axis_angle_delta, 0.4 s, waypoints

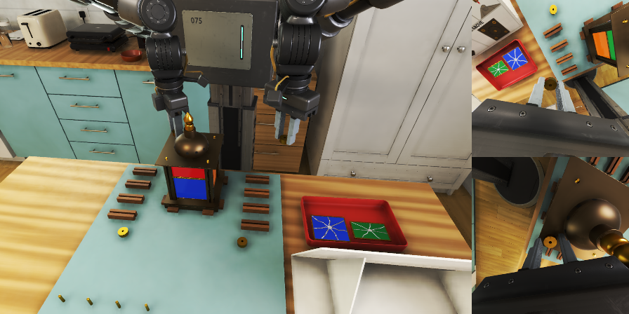R 412 -52 191, 0 0 -100, 76 65 0, 32. L 458 239 243, 0 0 -100, -57 -82 0, 23. Base. Camera 1005 224 610, -77 -14 -63, -19 98 1

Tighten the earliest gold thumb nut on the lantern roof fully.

right position: 0.1 0.0 0.0; rotation: 0.00 0.00 1.00 52.0
left position: 0.0 0.0 0.0; gripper: 0.0
base: 0.0 0.0 0.0
